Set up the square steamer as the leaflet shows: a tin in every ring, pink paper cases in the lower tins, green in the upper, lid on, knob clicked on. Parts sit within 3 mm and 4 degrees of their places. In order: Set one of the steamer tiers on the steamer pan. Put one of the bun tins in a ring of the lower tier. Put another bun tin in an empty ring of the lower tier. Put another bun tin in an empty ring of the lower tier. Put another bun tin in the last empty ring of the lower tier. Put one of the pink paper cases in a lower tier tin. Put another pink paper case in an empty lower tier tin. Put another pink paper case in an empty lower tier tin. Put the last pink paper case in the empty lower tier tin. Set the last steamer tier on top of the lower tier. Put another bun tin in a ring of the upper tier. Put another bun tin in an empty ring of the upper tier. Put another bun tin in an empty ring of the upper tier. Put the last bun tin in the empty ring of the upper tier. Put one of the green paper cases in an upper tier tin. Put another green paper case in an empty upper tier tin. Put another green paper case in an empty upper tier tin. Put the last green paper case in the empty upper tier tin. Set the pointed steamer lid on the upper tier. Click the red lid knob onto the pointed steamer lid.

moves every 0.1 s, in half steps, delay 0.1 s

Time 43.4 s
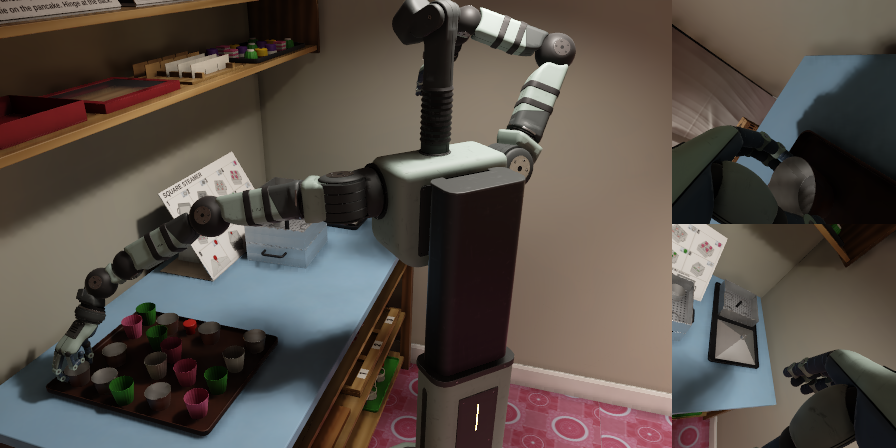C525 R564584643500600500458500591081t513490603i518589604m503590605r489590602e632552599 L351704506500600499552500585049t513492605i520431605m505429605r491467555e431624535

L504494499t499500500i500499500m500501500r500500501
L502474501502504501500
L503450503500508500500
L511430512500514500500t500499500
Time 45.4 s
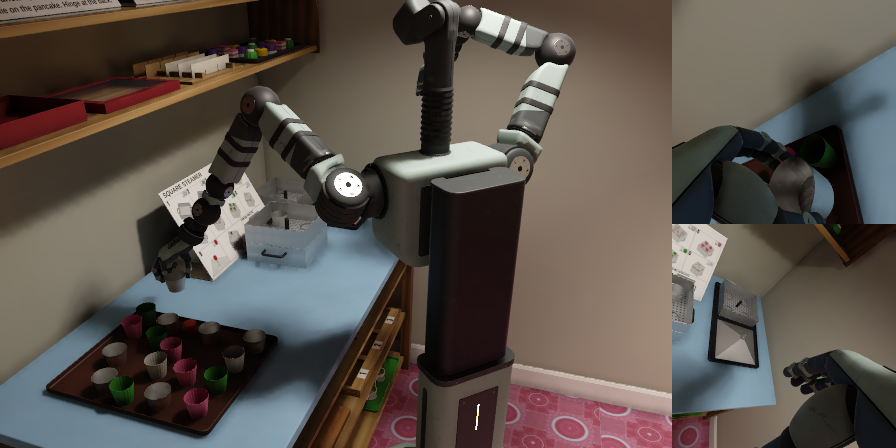C525 R564584643500600500458500591081t513490603i518589604m503590605r489590602e632552599 L397680569500600500598500518049t513491604i520430605m505430605r491467556e460572571

L568486588501532498500e556486529
L568486588501532498500e557488527
L568486588500532500500m501501500e553490524
L570486591500532500500e554492522
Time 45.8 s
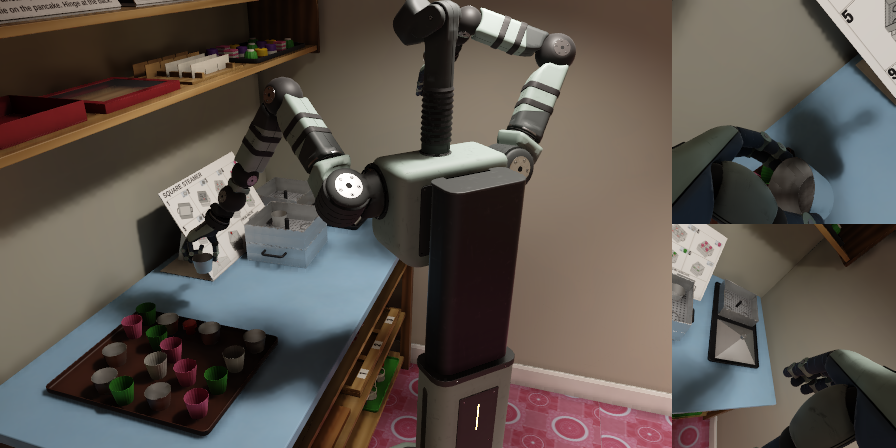C525 R564584644500600500458500591081t513490603i518589604m503590605r489590602e632552599 L413677590500600500600500492049t513491604i520430605m505430605r491467556e475568579

L570486589500532500500
L568488588500532500500
L568486588501532498500
L568486588501532498500m499502500
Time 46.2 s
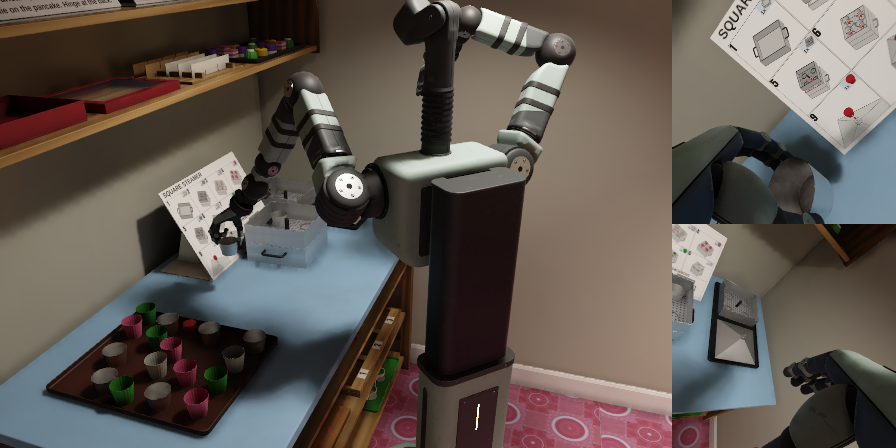C525 R564584644500600500458500591081t513490603i518589604m503590605r489590602e632552599 L427674610500600499595500469049t513491604i520430605m506430605r491467556e486567582

L567486586502530501500
L568488588500532500500e528504510
L568490590500532500500e507504506
L566494588500532500500e500508506
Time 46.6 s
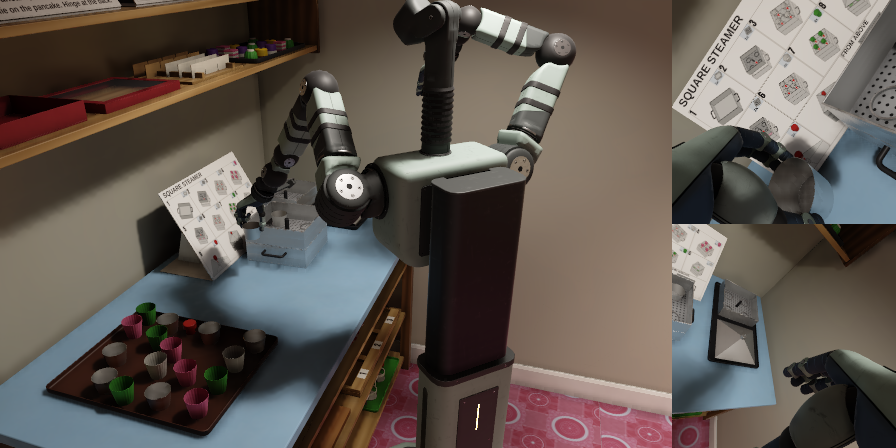C525 R564584644500600500458500591081t513490603i518589604m503590605r489590602e632552599 L441672629500600499585500448049t513491604i520430605m505430606r491467556e491567584

L568496588500532500500e497516510
L568498588500532500500t499498500e502522515
L568498588502530499500
L570500589502532499500m500501499e504532522
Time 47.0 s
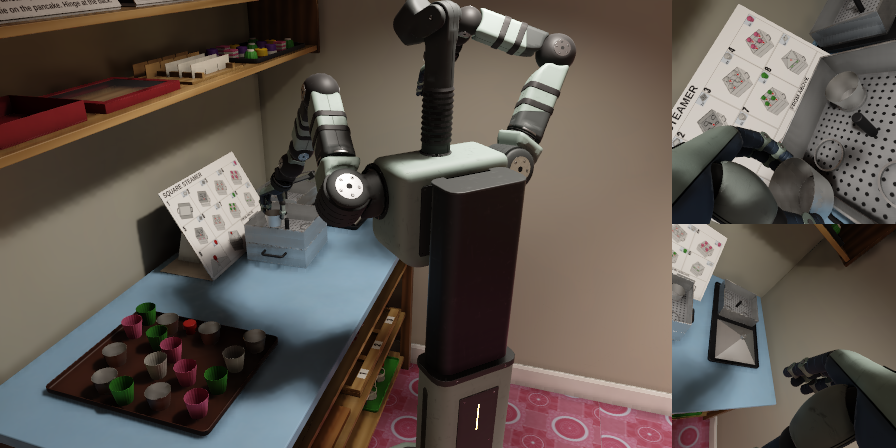C525 R564584644500600499458500591081t513490603i518589604m503590605r489590602e632552599 L455671648500600499571500429049t512491604i520430605m505430606r491467556e493571587

L568498588500532500500e502536523
L565502585500532500500e505544526
L565508583500534500500t500498500e500554529
L549532560500528500500e492560527
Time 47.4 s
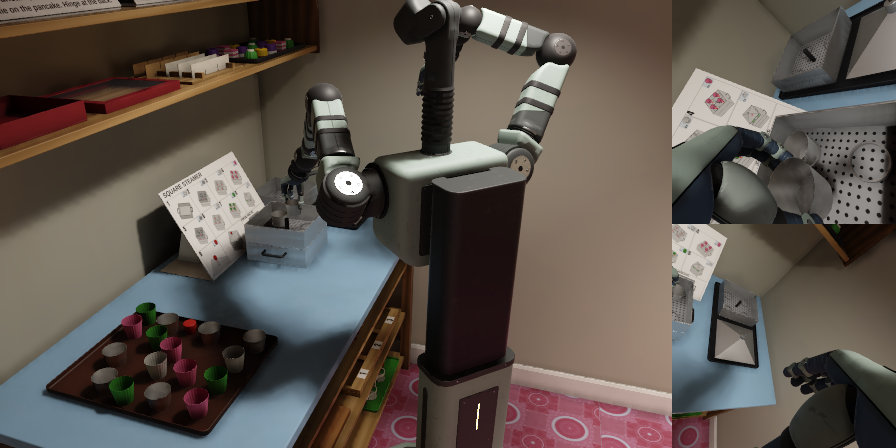C525 R564584644500600500458500591081t513490603i518589604m503590605r489590602e632552599 L467671665500600499555500417049t512491604i520430605m505430605r491467556e493577591

L524554532502518499500t501498500
L507558510502510499500
L500542500m500502500
L499520498502502501500
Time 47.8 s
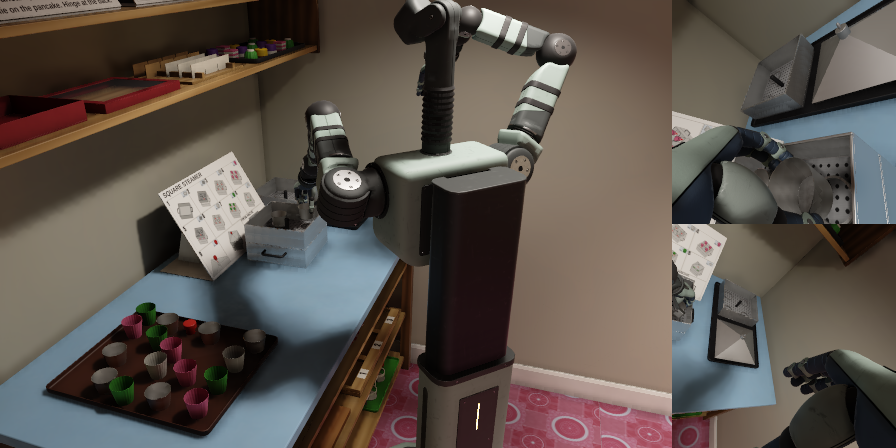C525 R564584644500600499458500591081t513490603i518589604m503590605r489590602e632552599 L474681674500600499542499409049t513491604i520430605m505430605r491467556e492588595

L501508496
hold
hold
hold
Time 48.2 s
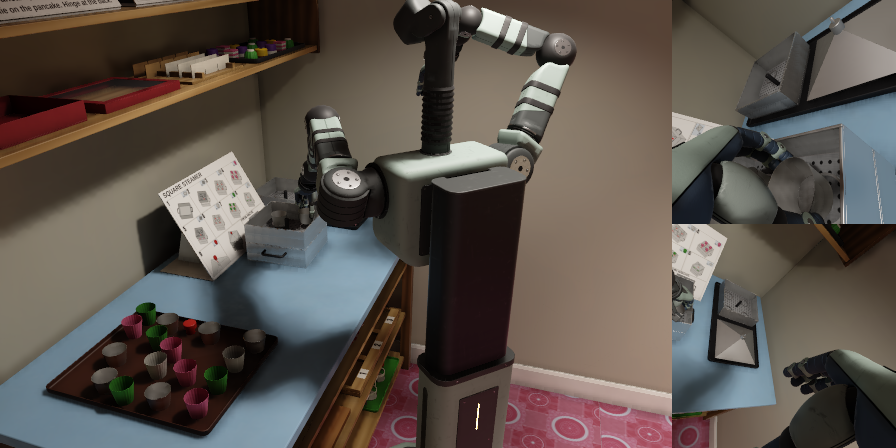C525 R564584644500600500458500591081t513490603i518589604m503590605r489590602e632552599 L475684674500600500541500409049t513491604i520430605m505430605r491467556e492590596

Lm500502500
L497498497
L495498496m500502500
L495498494t500499500m500501500
L497498495
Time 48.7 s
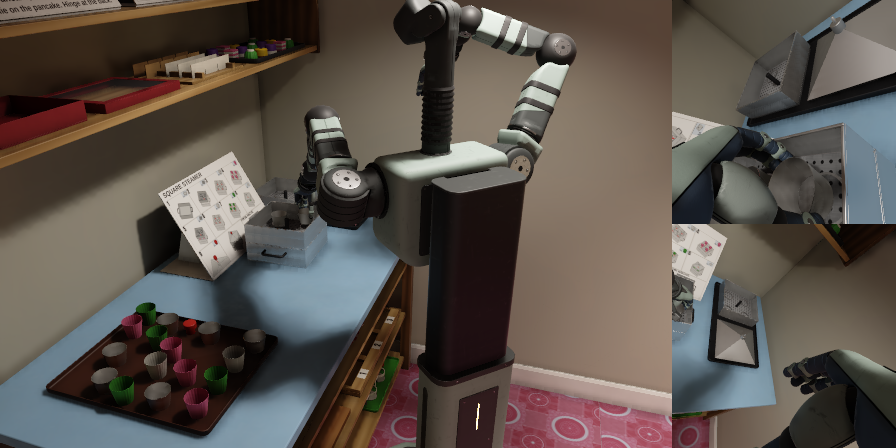C525 R564584644500600499458500591081t513490603i518589604m503590605r489590602e632552599 L474684674500600500541500409049t513491604i520430605m505430605r491467556e491590596

hold
hold
L502508501m501502500
L506520502
L506524502
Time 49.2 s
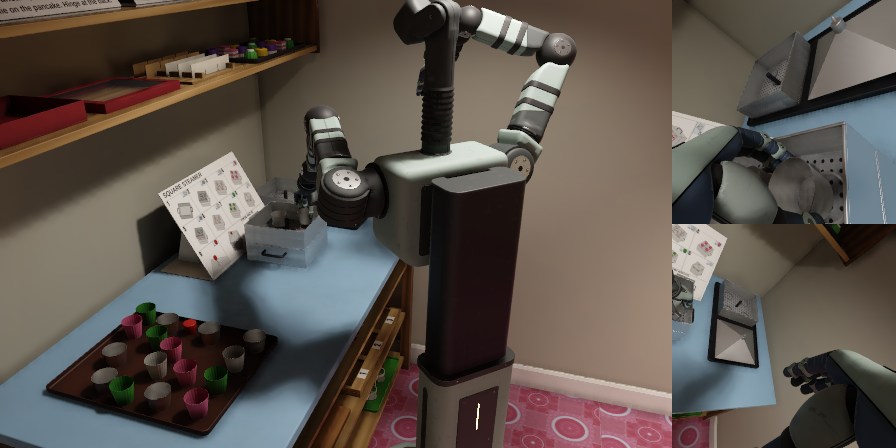C525 R564584644500600500458500591081t513490603i518589604m503590605r489590602e632552599 L474685674500600500541500409049t513491604i520430605m506430605r491467556e491592597

L502518499t499500500i500499500m500500501
L501510498t499504500i500495500m499496500
L499506496t499506500m499495500
Lt500505500
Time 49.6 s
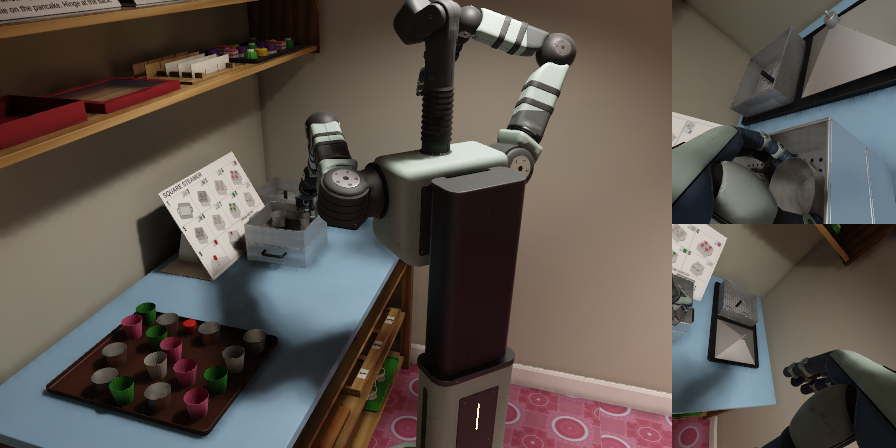C525 R564584644500600499458500591081t513490603i518589604m503590605r489590602e632552599 L475689675500600500541500409053t512493604i520427605m506428606r491467556e492594597

Lt500502500
hold
hold
L499472498t501502500i500498500m500498500
L498444493
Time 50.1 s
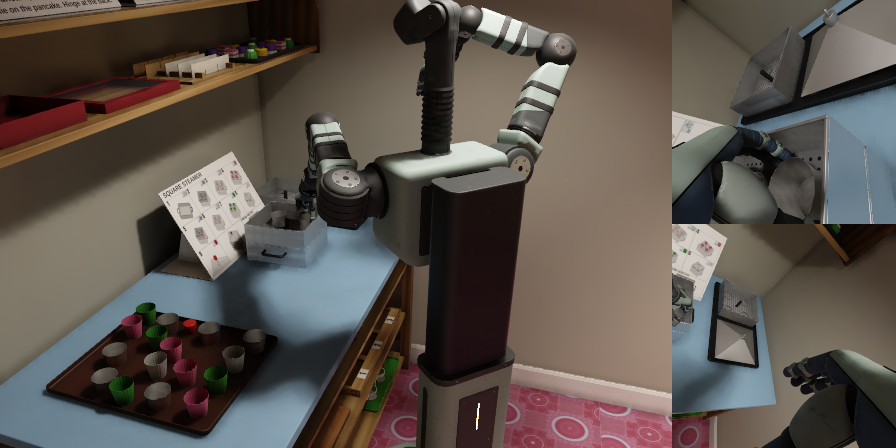C525 R564584644500600499458500591081t513490603i518589604m503590605r489590602e632552599 L475689675500600500541500409059t512497604i520425605m505425606r491467556e492593597

L488434469i500498500
L475444441t500501500
L463464419
L457486404
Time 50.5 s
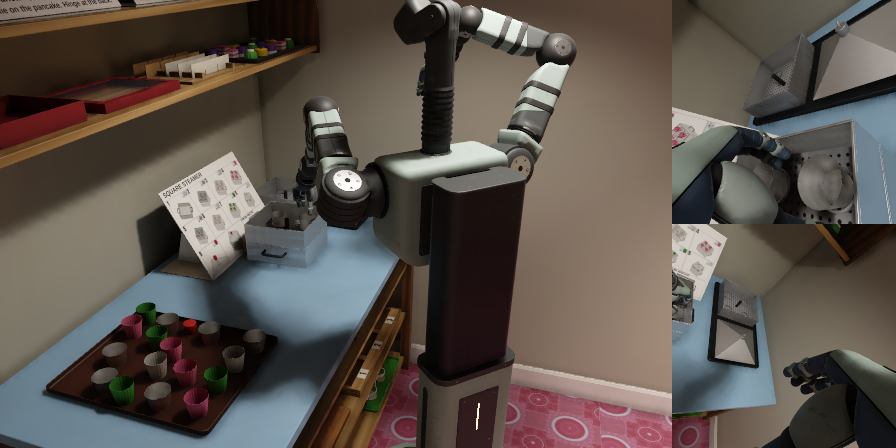C525 R564584644500600499458500591081t513490603i518589604m503590605r489590602e632552599 L472676667500600501541501409063t513498605i520423605m505423606r491467556e489578591

L455498397498500499500
L455500397
L453500395
L457500398
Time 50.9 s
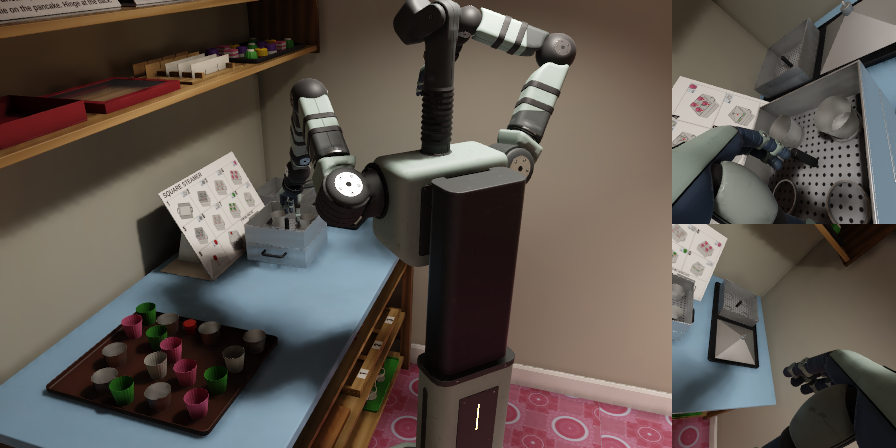C525 R564584644500600499458500591081t513490603i518589604m503590605r489590602e632552599 L463676646500600500541500409063t513499605i520423605m505423606r491467556e482569582

L457502398
L455504397
L455508397
L456512400
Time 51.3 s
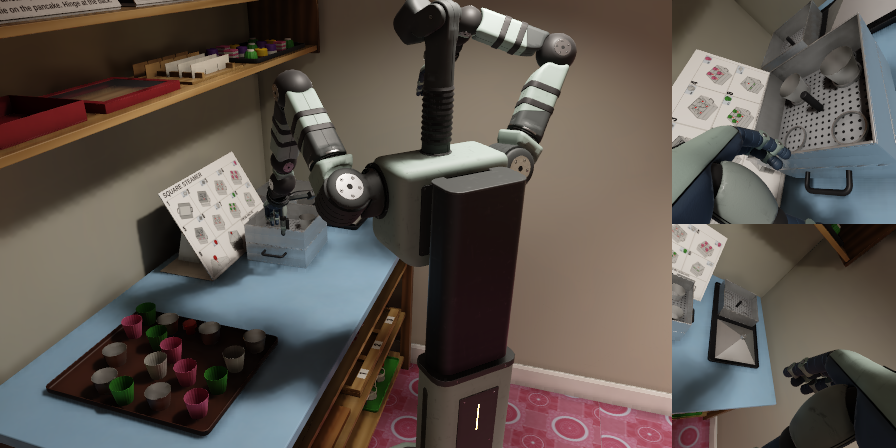C525 R564584644500600499458500591081t513490603i518589604m503590605r489590602e632552599 L454676625500600500541500409063t513499605i520423605m505423606r491467556e472564573

L457518398
L457520398
L456520400
L457518398
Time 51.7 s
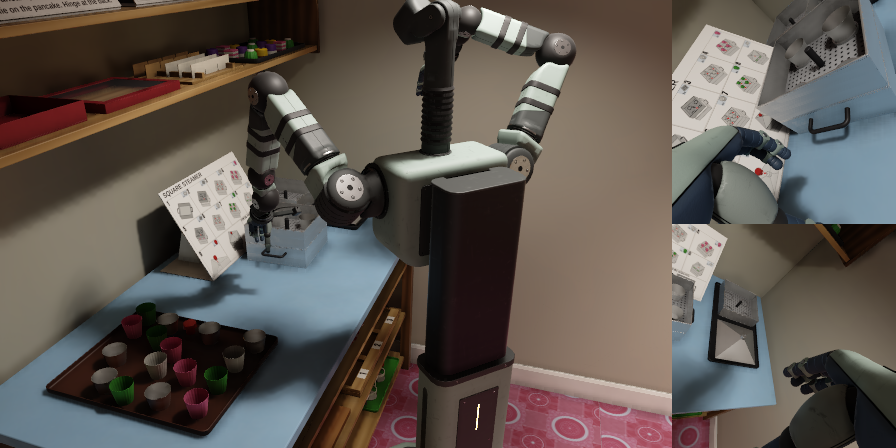C525 R564584644500600499458500591081t513490603i518589604m503590605r489590602e632552599 L445680604500600500541500409063t513499605i520423605m505423606r491467556e458565561

L457518398
L459518399
L459518399
L459520399
